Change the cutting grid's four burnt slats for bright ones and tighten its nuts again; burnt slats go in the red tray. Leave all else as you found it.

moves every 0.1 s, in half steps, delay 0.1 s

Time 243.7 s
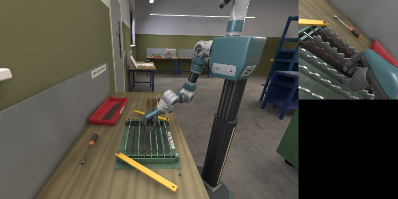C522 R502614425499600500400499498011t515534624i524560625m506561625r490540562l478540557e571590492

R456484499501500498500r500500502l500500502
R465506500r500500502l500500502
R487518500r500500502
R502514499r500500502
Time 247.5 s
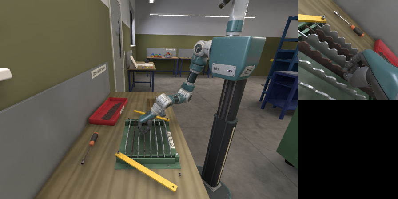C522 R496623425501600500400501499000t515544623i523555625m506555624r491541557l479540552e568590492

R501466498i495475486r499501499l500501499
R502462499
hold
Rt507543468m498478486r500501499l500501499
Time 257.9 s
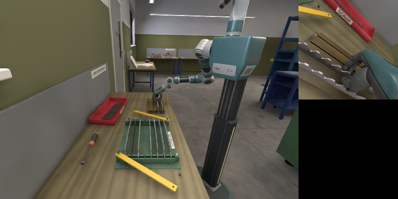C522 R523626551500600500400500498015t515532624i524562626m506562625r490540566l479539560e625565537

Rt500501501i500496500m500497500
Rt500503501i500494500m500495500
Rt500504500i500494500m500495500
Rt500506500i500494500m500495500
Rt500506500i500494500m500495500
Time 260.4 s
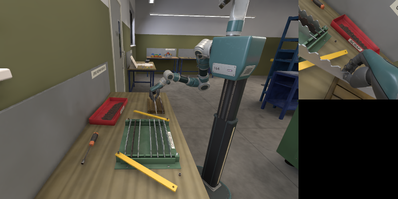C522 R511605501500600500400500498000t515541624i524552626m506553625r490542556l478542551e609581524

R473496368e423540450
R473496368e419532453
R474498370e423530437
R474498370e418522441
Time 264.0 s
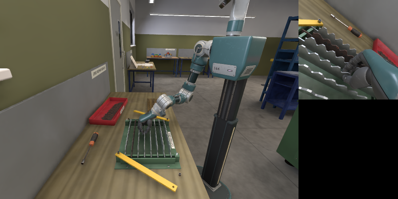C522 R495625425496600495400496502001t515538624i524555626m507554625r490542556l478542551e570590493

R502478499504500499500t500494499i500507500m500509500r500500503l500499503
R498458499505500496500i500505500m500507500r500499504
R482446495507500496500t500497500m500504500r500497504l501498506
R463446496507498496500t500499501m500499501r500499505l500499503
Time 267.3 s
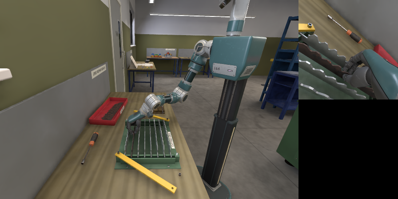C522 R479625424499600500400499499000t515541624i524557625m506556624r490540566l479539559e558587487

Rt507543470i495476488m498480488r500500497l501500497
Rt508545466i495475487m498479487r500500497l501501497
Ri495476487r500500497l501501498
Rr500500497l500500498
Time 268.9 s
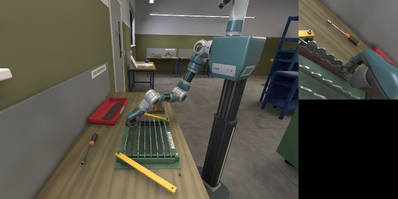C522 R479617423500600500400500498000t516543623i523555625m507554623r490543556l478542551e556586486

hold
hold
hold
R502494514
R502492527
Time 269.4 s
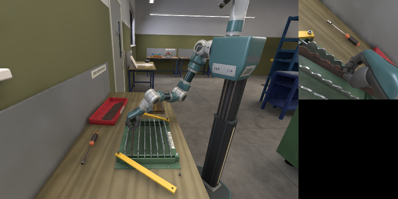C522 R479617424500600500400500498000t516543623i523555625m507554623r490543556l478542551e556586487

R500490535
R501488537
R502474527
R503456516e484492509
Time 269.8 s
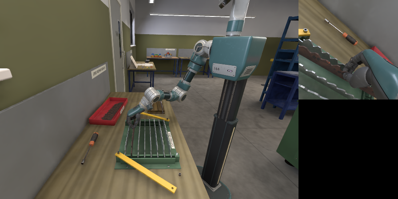C522 R479616429500600500400500498000t516543623i523555625m507554623r490543556l478542551e557586491

R499438511
R493440519
R477456551502502499500
R462472584500504500500t506544468m498479486
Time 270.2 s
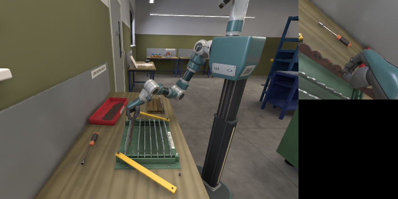C522 R477604434500600500400500498000t516543623i523555625m507554623r490543556l478542551e552584494

R453484608499504498500
R453494614499504498500
R452498612500504500500
R451496610501504502500
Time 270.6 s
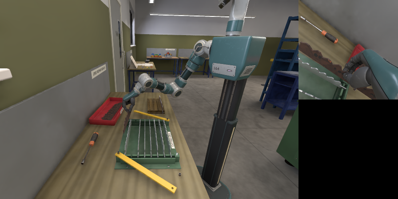C522 R467602457501600500400501501000t516543623i523555625m506554623r490543556l478542551e551581507

R450496611501504502500e489472562
R450496613500504500500
R451496615500504500500
R452496612501504502500
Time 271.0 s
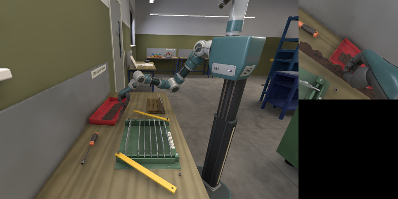C522 R455602481501600500400501504000t516543623i523555625m506554623r490543556l478542551e549575520

R451496610501504502500
R451498610501504502500
R455504607501504502500t506543469
R460520595502504499500
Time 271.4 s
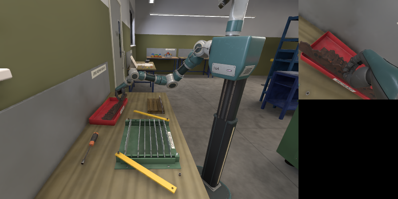C522 R444603505500600500400500506000t516543623i523555625m506554623r490543556l478542551e546569527

R475546562
R490570528501502502500
R502580506
R506576498
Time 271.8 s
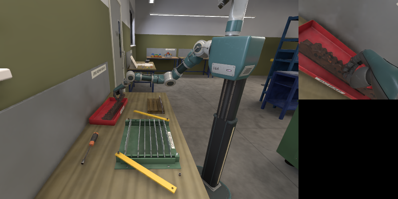C522 R438615517500600500400501508000t515543623i523555625m506554623r490543556l478542551e545569526

R505560496
R503540497
R496522499
R489512499
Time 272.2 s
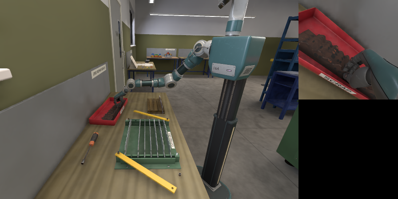C522 R438628517500600500400500508000t515543623i523555625m506554623r490543556l478542551e544570522

R485504500
R487506500
R487508500t505543470m499478485
R489508499
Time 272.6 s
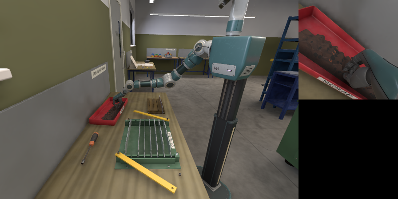C522 R434629517500600500400500508000t515544623i523555625m506555624r490543556l478542551e540569520

R496508499
R502506499
Rt506541471i495475486m499476483
hold
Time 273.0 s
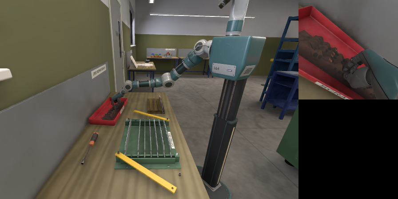C522 R433629517500600500400500508000t515544622i523555625m505555624r490543556l478542551e539568519

R502496499
hold
hold
R506498498
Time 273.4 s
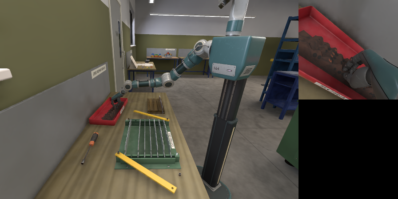C522 R433629517500600500400500508000t515544622i524555625m506555624r490543556l478542551e538568519

hold
R504496499
hold
R502496499
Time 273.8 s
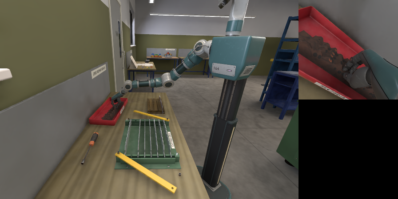C522 R433629517500600500400500508000t515544622i524555625m506555624r490543556l478542551e539568519

hold
R504496499
hold
hold
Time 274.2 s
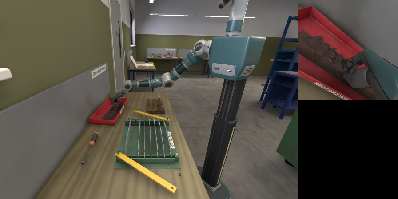C522 R433629517500600500400500508000t515544622i524555625m506555624r490543556l478542551e539568519

Rt504541472m498476482
R504498499t503536478i495479489m499479485
R506502498t501517493i498491496m499490495
R506508498t500499500i501500500m499500500
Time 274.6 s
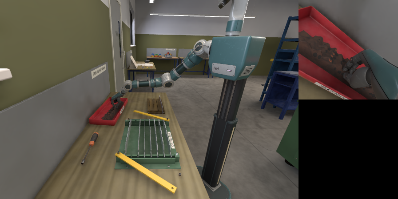C522 R433629517500600500400500508000t515544623i523555625m506555624r490543556l478542551e539568519

R506510498i501501500m500501500
Rt500499500i500501500m501501500
R506504498t500499500i499502500m500502500
Rt500495500i499504500m500504500
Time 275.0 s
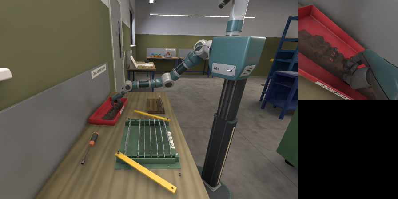C522 R433630517500600500400500508002t515541623i524559625m506558625r490543556l478542551e539568519

R500490500t500492501i499504500m500505500r500499502l500500503
R494478500i500504499m501505500r500498506l501498505
R494462500t500495501m501504500r500499504l500499503
R502450499m501501500r500499506l501498504
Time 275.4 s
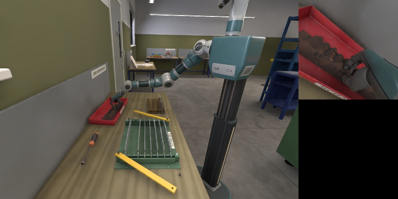C522 R432628517500600500400500508014t515534624i524564625m506564625r490541560l478541555e538567519

R523440506i500499500r500499505
R548438515500498500500i500498501m500497500l501499503
R581456528l500500502
R611482536500496500500r500500501
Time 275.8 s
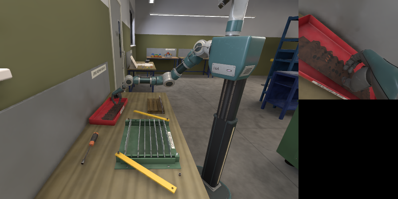C522 R438615520499600500400499507015t515532624i524563625m507563625r490540565l479539558e548568529

R627498540499496498500
R629500541498496499500
R628500539498496499500e621504541
R629500541499496498500
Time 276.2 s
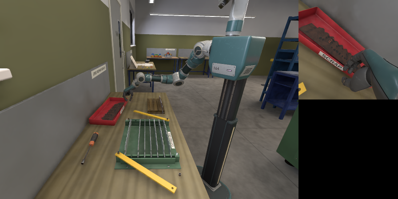C522 R465614529499600500400499505014t515532624i524562626m507562625r490540566l479539559e574570541

R629500541499496498500
R629500541500496500500
R627500542500496500500
R627500542498496499500
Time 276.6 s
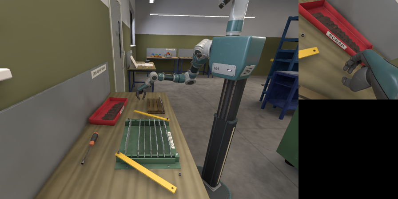C522 R495613539499600501400499502014t515532624i524562626m507562625r490540566l479539559e601567545

R625500540498496499500
R622500539499496498500e614462485
R611500536e598488456
R596502528500498500500e579504443
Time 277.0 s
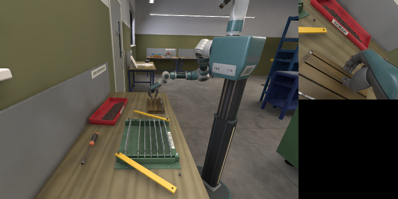C522 R519613547500600500400500499014t515532624i524562626m507562625r490540566l479539559e626560540

R563512517e549502460
R532524509499498498500e518500484
R509522503
hold
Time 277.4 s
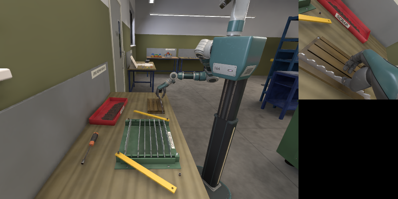C522 R531616551500600500400500498014t515532624i524562626m507562625r490540566l479539559e633561535

hold
R501498496
hold
hold
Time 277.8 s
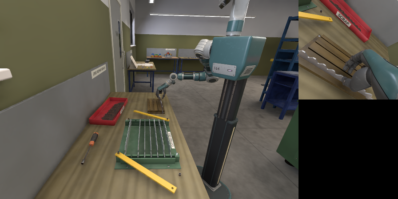C522 R531616551500600500400500498014t515532624i524562626m507562625r490540566l479539559e633561534

R497500497
R494500495
hold
hold
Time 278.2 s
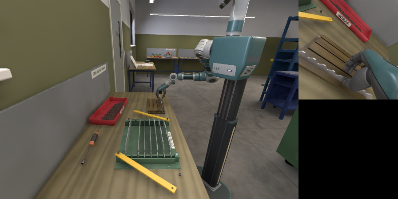C522 R531616551500600500400500498014t515532624i524562626m507562625r490540566l479539559e633561535

R499502498
R501512498
R501524498
R501530498
R499530498501500502500
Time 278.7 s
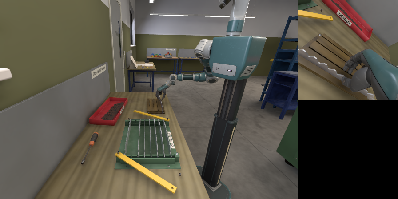C522 R531620551500600500400500498014t515532624i524562626m507562625r490540566l479539559e633562534

R499528498
R501522496
R501512496
hold
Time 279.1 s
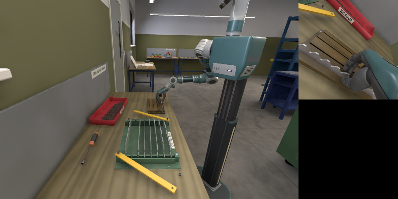C522 R531625551500600500400500498014t515532624i524562626m507562625r490540566l479539559e632564532

hold
Rt500502500i500497500m500498500
Rt500504500i500494500m500496500
Rt500504500m500496500
R499500498t500504500i500494500m500496500
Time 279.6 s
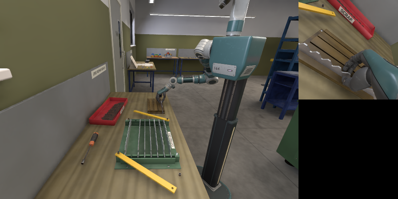C522 R531625551500600500400500498008t515535624i524558626m507559625r490540566l479539559e632564532

Rt500504500i500494500m500496500
Rt500504500m500496500
Rt500501500i499498499m500496500
Rt500499500m500495500
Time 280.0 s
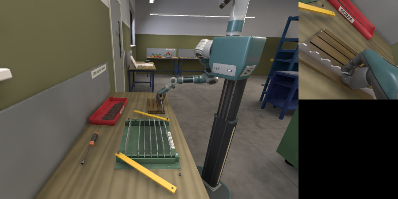C522 R531625551499600500400499498001t515538625i525553626m507554625r490540566l479539559e632564532

Rt502521492i497488496m499492496r500500499l500500499
Rt505540478i494479491m498485490r500500497l501500497
R499494498t509551463i492472484m497478483
R499476498t508549464m498478484r500500497l501501497
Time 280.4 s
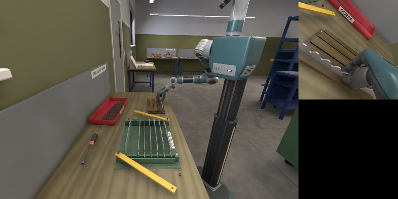C522 R531625551500600500400500498000t516540624i525552626m507552624r490540563l479539557e632564532

R499454496i490471483r500500497
R501440496l500500498
R498430494r500500497l500500498
R492424481
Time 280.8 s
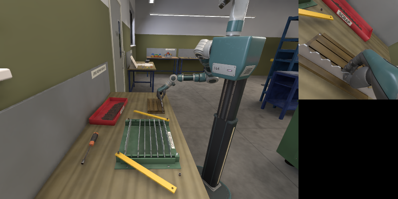C522 R531616551499600500400499498000t515541624i524551626m506552624r490540561l479540555e634560535

R482430460m498477484r500501497l500501498
R467456424
R456480394e458548483
R450494379r499501498l500501499e444562473
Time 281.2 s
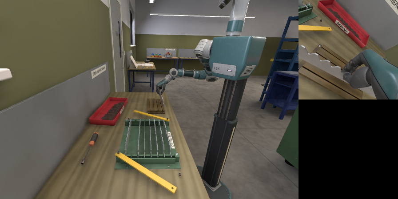C522 R526605539500600500400500498000t515541624i524551626m506552624r490541558l479541552e630564534

R449496377e436562469
R450498379e429560465
R451498379e425558460
R451496379502498499500e419556453
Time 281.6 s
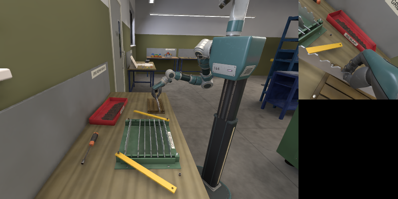C522 R515605514500600500400500498000t515541624i524551626m506552625r490542556l478542551e616577526

R451496379e415552446
R451496377e414546442
R451498379e408532463
R452498381e408524463
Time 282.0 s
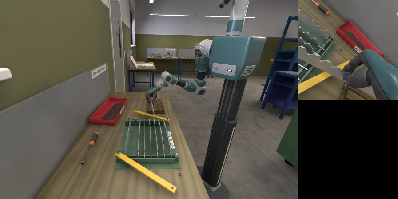C522 R504605487500600500400500498000t515541624i524551626m506552625r490542556l478542551e597587515

R455498382e413522440
R456496380e416518429
R455496378e411506441
R454496380501500502500e413500438
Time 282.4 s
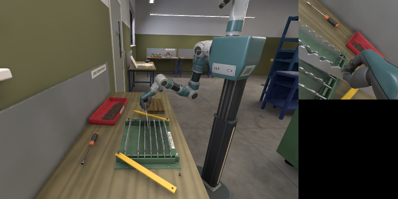C522 R493606461500600500400500498000t515541624i524551626m506552625r490542556l478542551e578590502

R453496385e410492443
R455496384e417486437
R457500390e418478443
R469520409e443480454
